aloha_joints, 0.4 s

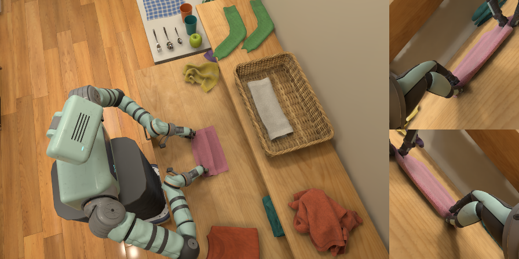R joints 60 49 -93 122 12 -89 129, 439 -93 817, 40 9 -91, 89 19 41, 2, tips 12 29 105, 18 43 106, 1 43 106. L joints 16 32 -46 122 2 -72 75, 435 93 817, 40 -8 -91, -89 19 -41, 2, tips 14 -29 105, 18 -44 106, 5 -44 106. Torso joints 248. Base. Camera 353 -402 2130, 8 37 -93, 96 -28 -4
[0.287, 0.556, -0.798, 2.121, 0.039, -1.260, 1.302, 0.03, 0.014, -0.029, 0.105, 0.018, -0.044, 0.106, 0.005, -0.044, 0.106, 1.040, 0.848, -1.630, 2.131, 0.205, -1.546, 2.258, 0.02, 0.012, 0.029, 0.105, 0.018, 0.043, 0.106, 0.001, 0.043, 0.106, 0.248, 0.000, 0.000, 0.000]

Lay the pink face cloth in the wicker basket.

[0.308, 0.543, -0.761, 2.169, 0.132, -1.353, 1.276, 0.00, 0.016, -0.055, 0.094, 0.016, -0.026, 0.098, 0.004, -0.033, 0.100, 1.089, 0.877, -1.612, 2.184, 0.302, -1.570, 2.244, 0.00, 0.015, 0.056, 0.093, 0.016, 0.025, 0.097, 0.004, 0.033, 0.101, 0.248, 0.000, 0.000, 0.000]
